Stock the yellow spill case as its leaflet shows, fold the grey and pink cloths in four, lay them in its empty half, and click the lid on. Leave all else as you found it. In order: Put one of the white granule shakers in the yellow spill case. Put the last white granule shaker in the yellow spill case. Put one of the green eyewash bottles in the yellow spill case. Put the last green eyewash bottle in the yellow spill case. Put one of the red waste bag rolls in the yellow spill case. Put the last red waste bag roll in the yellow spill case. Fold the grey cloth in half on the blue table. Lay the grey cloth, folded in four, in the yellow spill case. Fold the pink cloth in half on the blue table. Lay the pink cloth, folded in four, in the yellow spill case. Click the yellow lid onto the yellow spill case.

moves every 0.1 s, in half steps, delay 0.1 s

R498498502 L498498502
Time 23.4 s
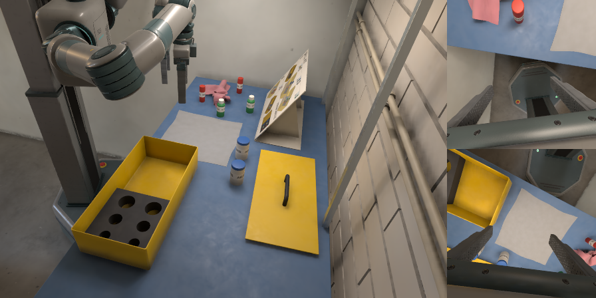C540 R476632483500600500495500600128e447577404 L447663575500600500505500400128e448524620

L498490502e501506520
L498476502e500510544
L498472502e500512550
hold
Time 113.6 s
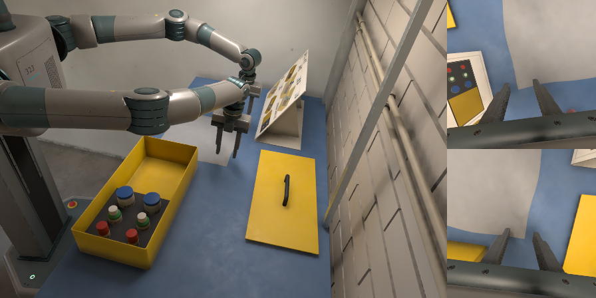C540 R517686463496600500597504475052e463602401 L533686524496600501403496526052e461601561

R496534498 L496534500
R498516500 L498514500
R496506500500500498490 L496504500500498500490
R492504499 L492502499
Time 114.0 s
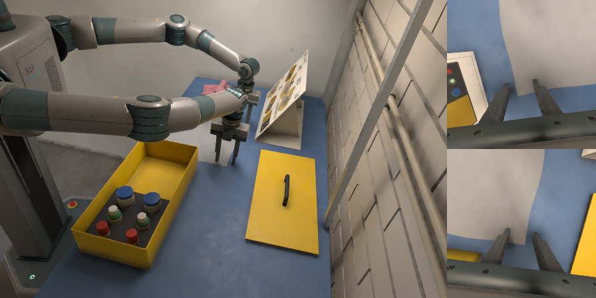C540 R517692463496600501597504475052e463605401 L533692524496600501403496526052e461604561

R488504500500500500482 L488502500500500500479
R482504502 L484502502
R481502504500500502490 L481502504500500500490
R481502504 L481502504
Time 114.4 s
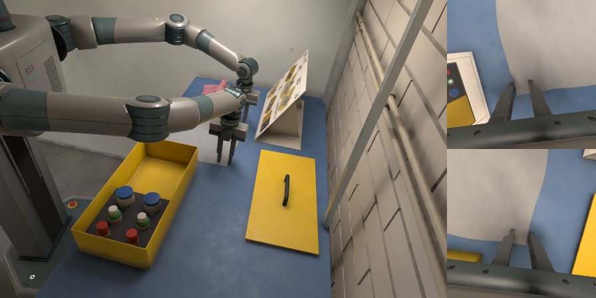C540 R515692463497600500597503475021e463604400 L531692524497600501403497525022e460604563

R484504502502500500490 L484502502500500502490
R482504502 L481502504
R482504502500500500495 L483502504500500500494
R481504504500500502495 L481502504500500500494
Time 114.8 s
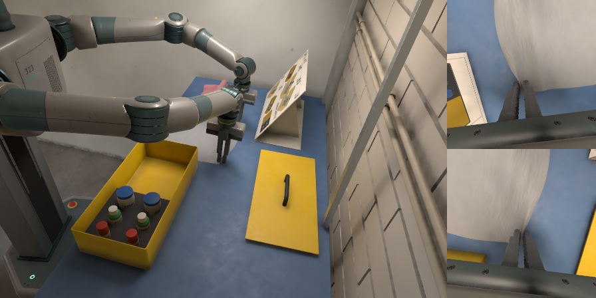C540 R513692464497600501597504475003e463604399 L529692525496600501403496525003e459603566

R481504504 L483502504
Re500496504 L488502502
L492502501
hold
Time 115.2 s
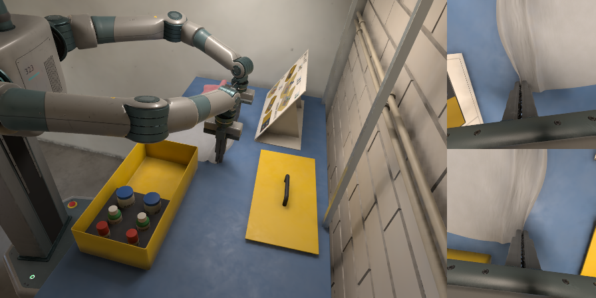C540 R511692464496600501597504474003e463602398 L527692525497600501403497525003e458602568

hold
hold
R488482500500500498500 L488482500500500498500
R477460503499500496500 L479458503500500496500
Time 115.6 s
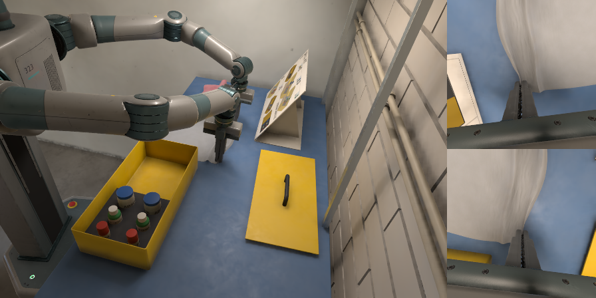C540 R510692464496600501597504475003e463602398 L526692525497600501403496526003e458602568

R463430507497500492500 L463428509499500492500
R444412513498500488500 L444410513496500487500e459444571
R423412519496500483500 L423412521496500485500
R408422525496500481500 L410422525494500483500
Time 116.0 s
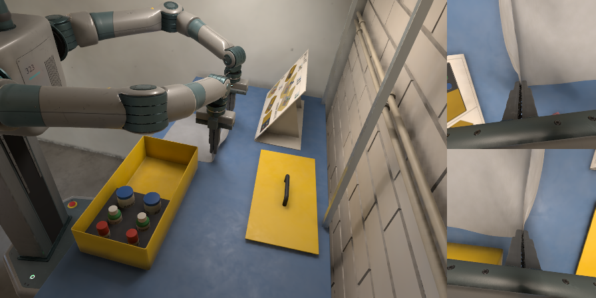C540 R502679467503600499597497475003e462591394 L518679528504600500403504525003e450593581

R400436528495500479500 L402436528494500481500
R398448529495500479500 L397448531493500479500
R394470529493500477500 L395470531493500475500
R394492529491500475500 L395492531491500473500e399510594
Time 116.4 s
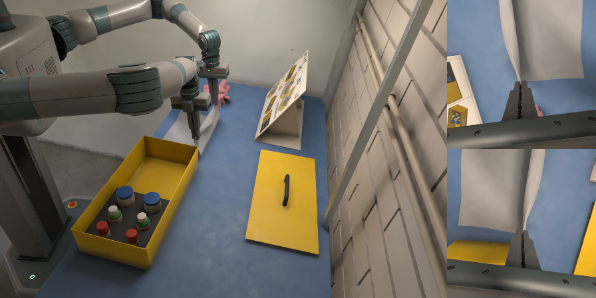C540 R485669472517598496595482475003e460578394 L501669533517598496405518525003e434589600

R396520527492500471500 L398518529492500471500
R400538528492500469500 L402538528492500471500
R412548523493500473500 L412550523491500475500
R427550519493500479500 L427550519493500479500
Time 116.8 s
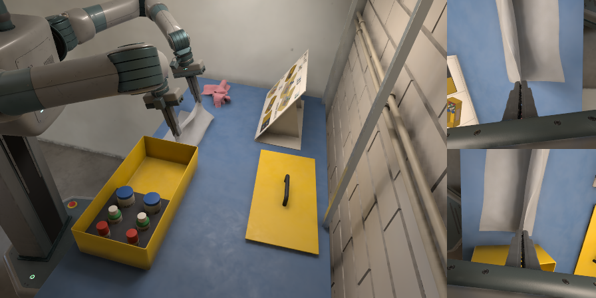C540 R467675477535593491590464476003e459575408 L484675538535593491410536524003e416595614

R440552515494500483500 L438550514494500483500
R446554509496500485500e499532574 L446552511496500485500
R453550508498500488500 L453548508498500488500
R461542507497500490500 L461542507497500490500
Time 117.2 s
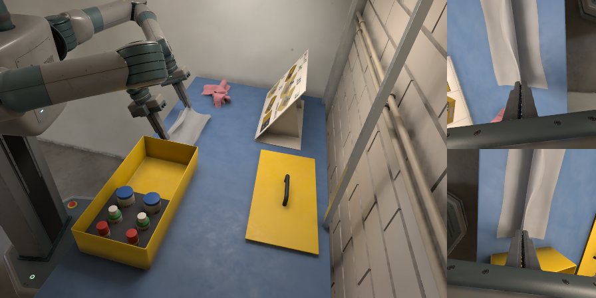C540 R458684479544589488586455478003e459580421 L474684541544589489414545522003e405602620

R475526505 L473526505
R488512502 L488512502499500496500
hold
hold
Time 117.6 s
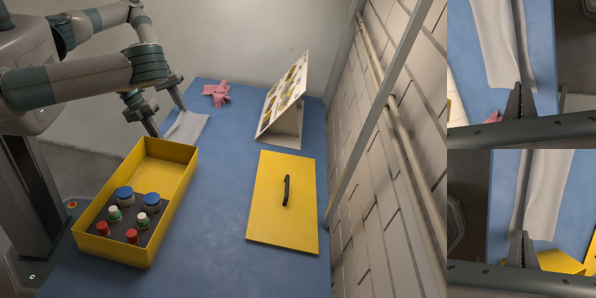C540 R455688480546588488585452478003e458583426 L471687542546588488415548522003e402605622

hold
hold
R498498498500500498523 L498498500500500500523
hold
hold
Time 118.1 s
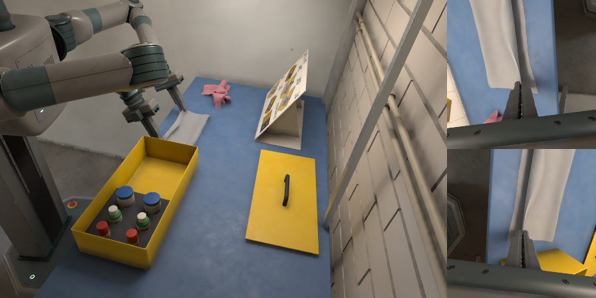C540 R455688480546588488585452478022e458583426 L471688542546588488415548522026e401605622

hold
R496496500502500502500 L496494498502500500500
R488478502503500508500 L488478500503500506500
R477458503504500515500 L479458503504500515500
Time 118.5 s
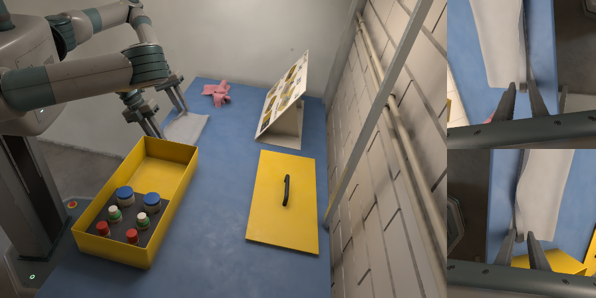C540 R455687480546588488585452478026e458583425 L471687542546588488415548522026e402604622

R475438505507500525500 L477438505507500525500
R477430503508500531500 L477430503510500533500e530450488
R488426500511500538500 L486426500511500538500
R496428500511502542540 L492426497511498542540
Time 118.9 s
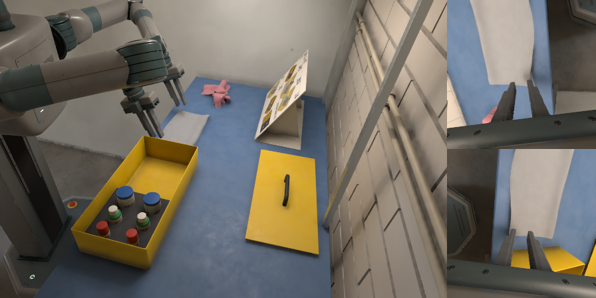C540 R451677481532594491591467476026e459576414 L467677543532594492409534524026e405597620

R510438499511508538500 L493436493507492537500
R522450501510516530500 L491448491504484529500
R536468503510528519500 L485466488502474518500
R546482504506536513500 L482480486499466510500
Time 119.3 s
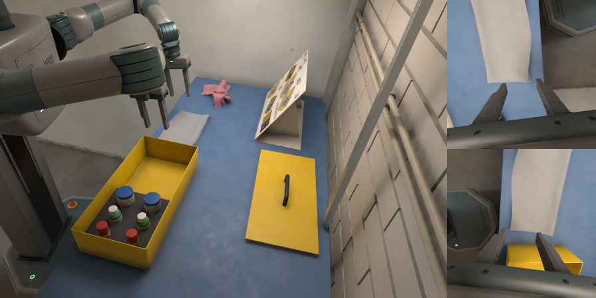C540 R453667481511599496594488469066e460576403 L467667542513599496403513519066e413590615

R556492503505542507500 L482490482497460506500
R560496504505544505500 L480494481496456501500e509494493
R562496502506546503500 L480496481496454501500e507492495
R562496502503546504500e500506500 L480496481496454501500
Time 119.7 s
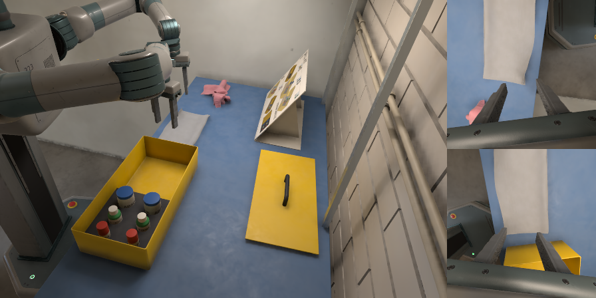C540 R463666482505600498584495446066e460578401 L464665539510599497401510494066e415589614

R562494502503546504500e501506506 L480496481496456501500
R562494504503544504500 L480496479496456501500
R560496504501544504500 L480496479496456501500
R560496504501546504500 L480496479496454501500
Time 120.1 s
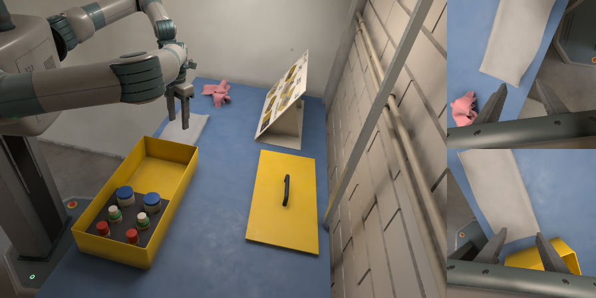C540 R474665483501600499566499425066e460579402 L461665536510599497406509467066e417588613

R553496509501546504500 L483496478494454501500
R547496514501546504500 L485496474494454499500
R533496522501546504500 L490494468496456500500
R523496527500546504500 L493494463496456501500
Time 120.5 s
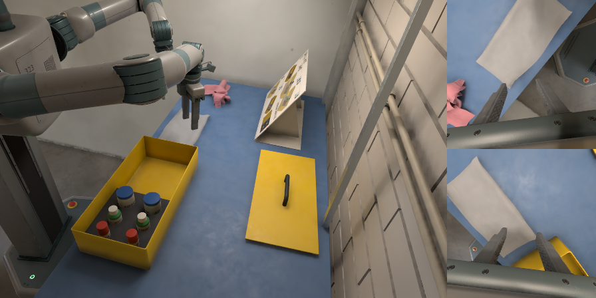C540 R484665485497600500543501410066e461581406 L458665532511599497419507442066e419588611

R512496532500544504500 L497494457496456501500e538488472
R503496537500544504500 L502496454494454501500e541484465
R496496544500544504500 L506496450494454501500e545488459
R490494547500544504500 L509496447494454501500e548488456
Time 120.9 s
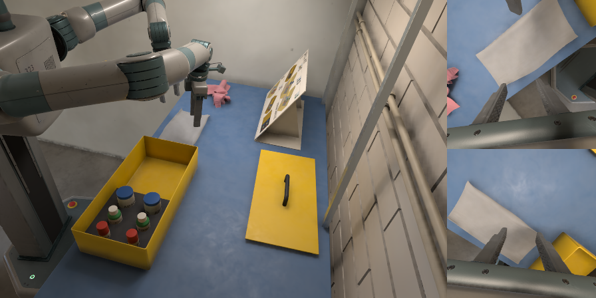C540 R486664491494600500517501401066e460582413 L458664525511599497437505422066e426585606

R486494551499544506500 L509496445494456501500
R486494551499544506500 L509496445496456501500
R484496548499544506500 L509494447496458501500
R486496545500540504500 L508496453496460500500
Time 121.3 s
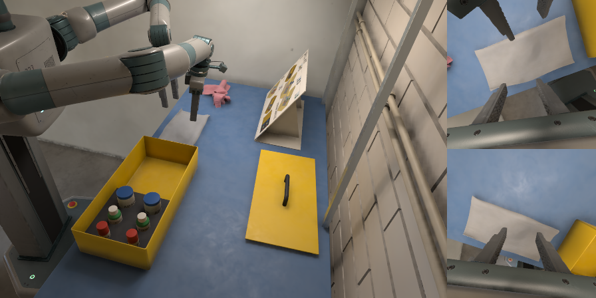C540 R484664500491600501490500401066e459583422 L460664516510599497461502408066e435583598

R490498529500526502500 L504496466496474500500
hold
R496498501500504500500
hold
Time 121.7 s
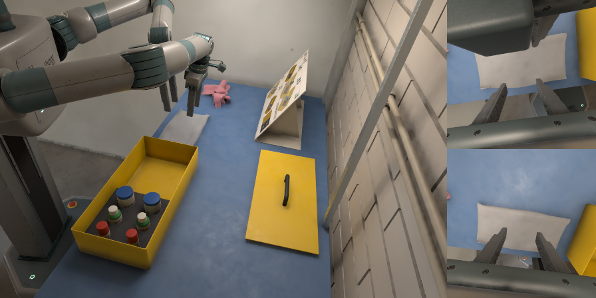C540 R483664505489599502475500403066e458583425 L461663511511599497474500403066e438583595

hold
R498518498 L498520498
R499542496 L498544498
R499574496500502500500 L500576498
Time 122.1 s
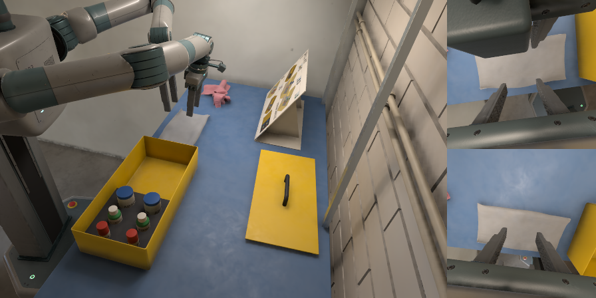C540 R483665505489599502475500403066e459584425 L461665511511599497474500403066e438585594

R499596494 L500596496500502500500
R499598496502502500500 L500598496e518554488
R497588496 L498588498
R496570498 L498570498
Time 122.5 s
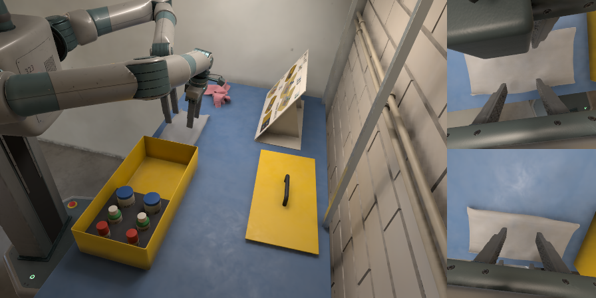C540 R483681505489599503474500404066e460594426 L462681511510599497474500404066e441594593

R496556498 L496556498
R498540498 L498540498
R498526498 L498528500
R498514498 L498514500
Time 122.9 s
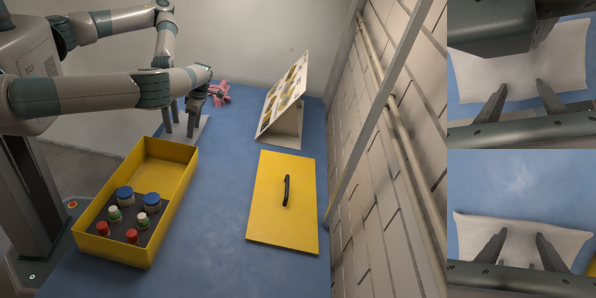C540 R483691504489599503474500404066e460599426 L462691510510599497474500404066e442599592

R498506498500502498490 L498508500500500500490
R500506498500502500490 L500508498500500500490
R500506498500500500490 L500508498500500500490
R502506496500500500490 L502508498500500500490
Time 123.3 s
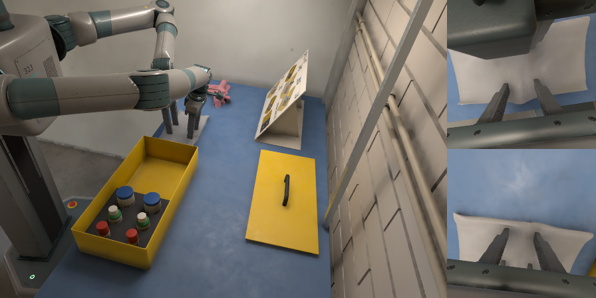C540 R483691504490599503473500404050e460600427 L462691510511599497473500404047e442599592

R502506496500500500490 L502508498500500500490
R504506497500500500490 L504508499500500500490
R504506497500500500490 L504508499500500500490
R505506495500500500490 L504508499500500500490
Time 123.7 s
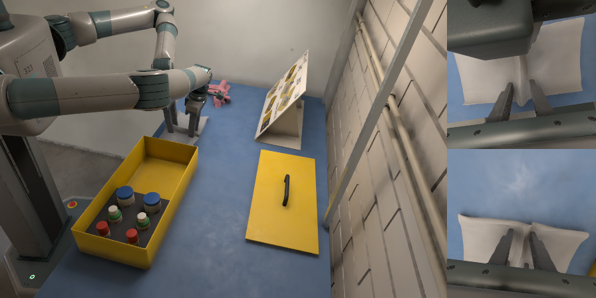C540 R484691505490599503473500404030e460600427 L462691510510599497473500404037e442599592

R505506495500500500490 L504508499500500500490
R505506495500500500490 L504508497500500498490
R504506497500500500490 L504508497500500498490
R502506496500500500491 L502508498500500500491
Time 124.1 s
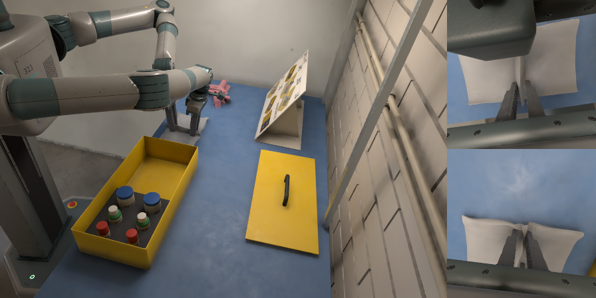C540 R484691504490599503473500404013e460600427 L463691510511599497473500404016e443599592

R500506498500500500494 L500508498500500500492
R500506498500500500495 L498508500
L498508500500500500495
hold
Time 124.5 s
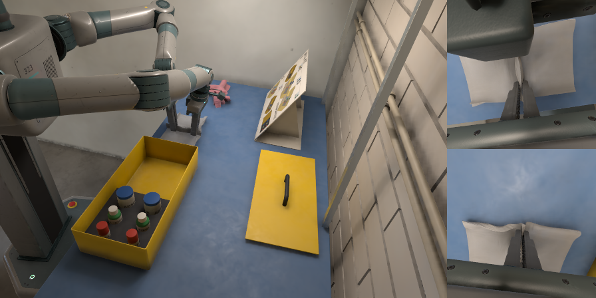C540 R484691504490599503473500404005e460600427 L463691510511599497473500404004e443599592

hold
R500506498500500500490
hold
hold
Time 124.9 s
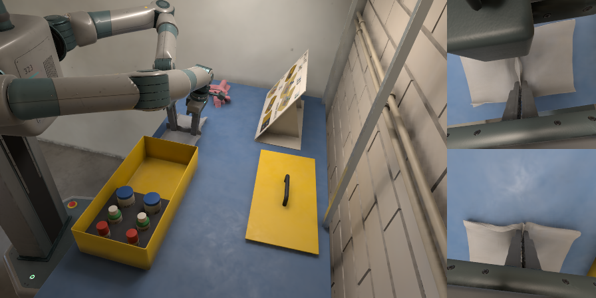C540 R484691504490599503473500404004e460600427 L463691510511599497473500404004e443599592

hold
R500484498 L496486500
R498460498 L496462500
R498428498 L496430500
R496404498 L494404499e489442505
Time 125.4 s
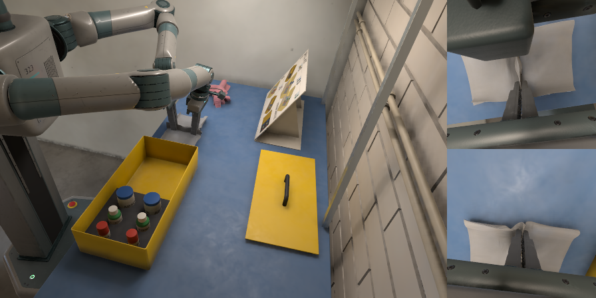C540 R485688504489599503473500404003e460596426 L464688510511599497473500404004e442597592

R494392497 L492394499e487436504
R496392498 L492392497e485434506
R496392498 L494394499
R498392498 L496394500
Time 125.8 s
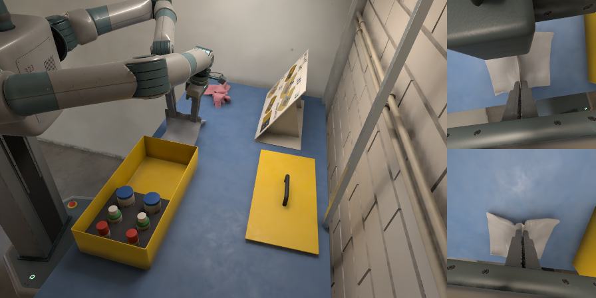C540 R484670504490599503473500404003e459586425 L463670510511599497473500404004e439585594

R498392498 L496394500
R496394498 L494396497
R497408496 L494408497
R498424498 L496426500e488462499
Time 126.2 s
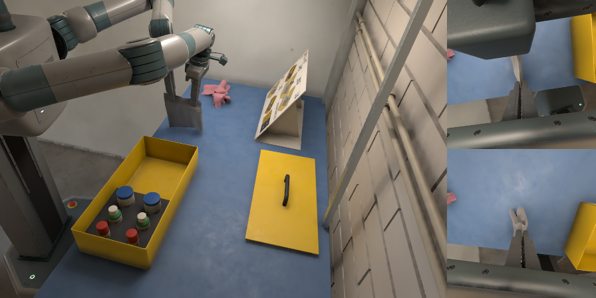C540 R484652504490599503473500404003e457576424 L463652510511599497473500404004e436576594

R498454498 L496456500e492474499
hold
hold
L498498498
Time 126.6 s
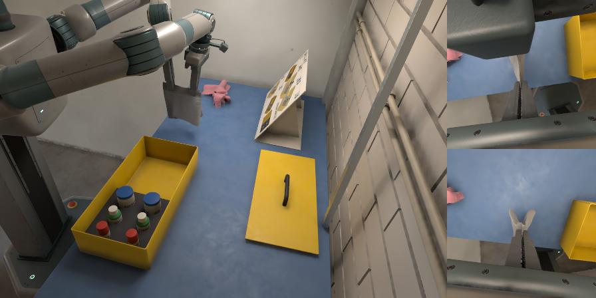C540 R484645504489599503473500404003e456573424 L462645510511599497473500404004e435572594

hold
hold
L496500498
hold
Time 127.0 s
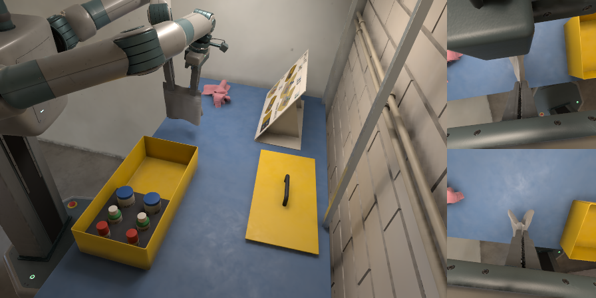C540 R484645504489599503473500404003e456573424 L463645510511599497473500404004e435572594

hold
hold
hold
hold
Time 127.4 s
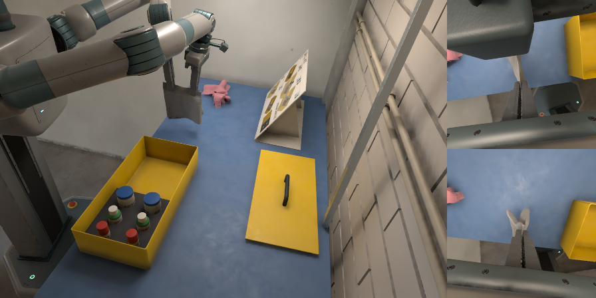C540 R484645504489599503473500404003e456573424 L462645510511599497473500404004e435572594

hold
hold
hold
hold
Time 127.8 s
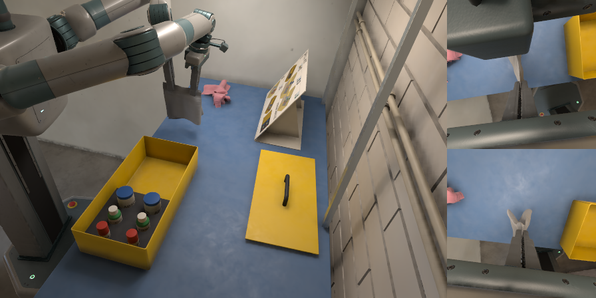C540 R484645504489599503473500404003e456573424 L462645510511599497473500404004e435572594

hold
hold
hold
hold
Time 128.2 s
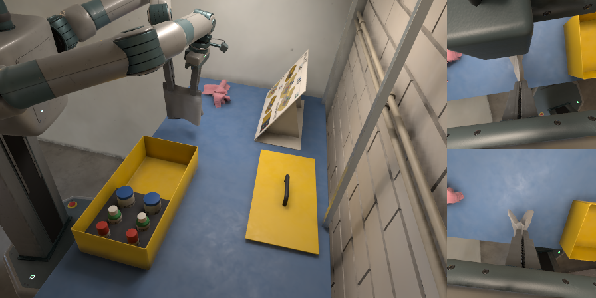C540 R484645504489599503473500404003e456573424 L462645510511599497473500404004e435572594

hold
hold
hold
hold
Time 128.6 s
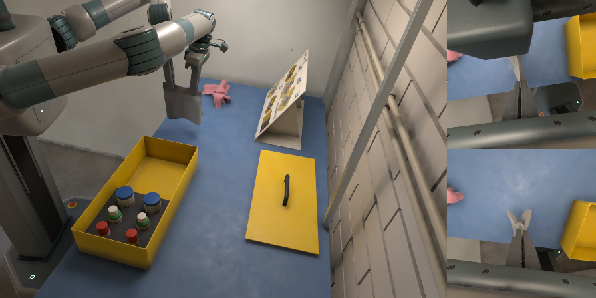C540 R484645504489599503473500404003e456573424 L462645510511599497473500404004e435572594

hold
hold
hold
hold
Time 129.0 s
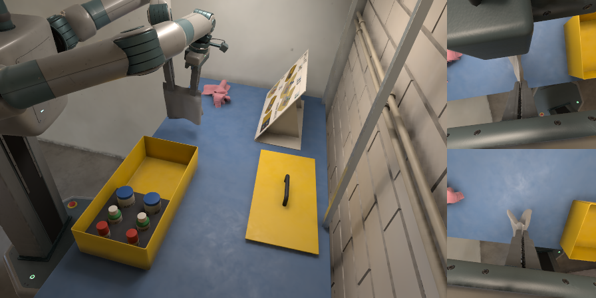C540 R484645504489599503473500404003e456573424 L462645510511599497473500404004e435572594

hold
hold
hold
hold
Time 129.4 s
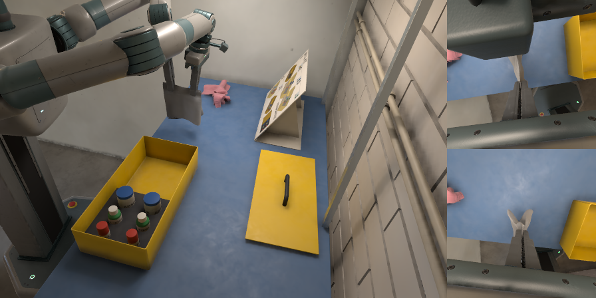C540 R484645504489599503473500404003e456573424 L462645510511599497473500404004e435572594

hold
hold
hold
hold
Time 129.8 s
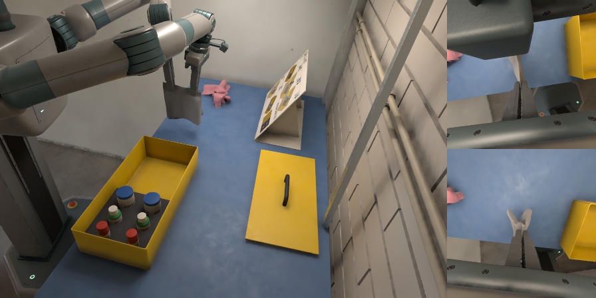C540 R484645504489599503473500404003e456573424 L462645510511599497473500404004e435572594

hold
hold
hold
R500496472 L497498473
R499496443 L497498443
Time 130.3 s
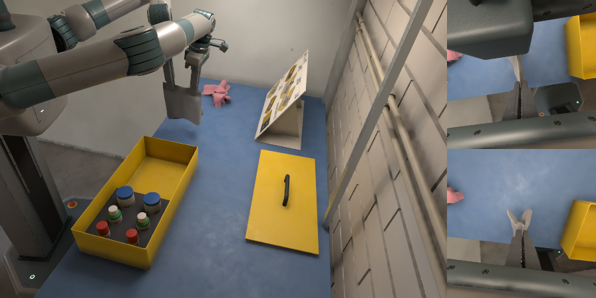C540 R484645504489599503473500404003e456572423 L462645510511599497473500404004e435572593

R498496403502498500500 L496498405
R495498376 L493498376502498500500
R491498362500498500500 L487498361e575474372
R483498359e492486370 L482498357e568472363
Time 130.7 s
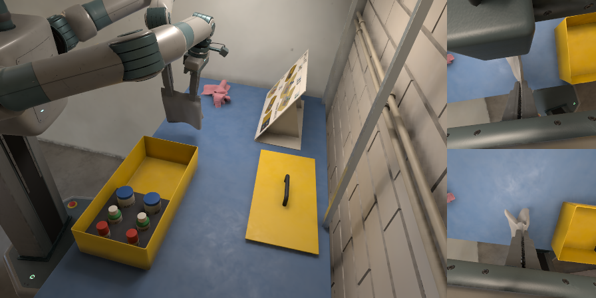C540 R484645488489599504474501403003e458570404 L462645494510599498474501403004e448568576

R475498360e484486367 L471498359e558474362
R469500361502498500500e479492362 L465502363500498498500e550480355
R465512365508500499500 L462512368506498497500e545484338
R466528371517500496500 L464528372515498496500e537488319
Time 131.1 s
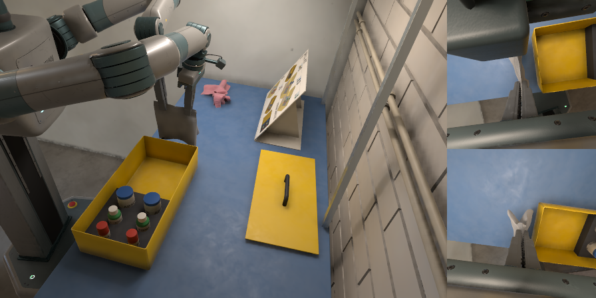C540 R480645465490599504475502403003e455568380 L459645470511599499475502403004e457563550

R467548381523502495500 L466546383523500495500
R469562391527502493500 L467562393527498493500
R474572406523502495500 L471574408523498493500
R476578416515500496500 L474580418
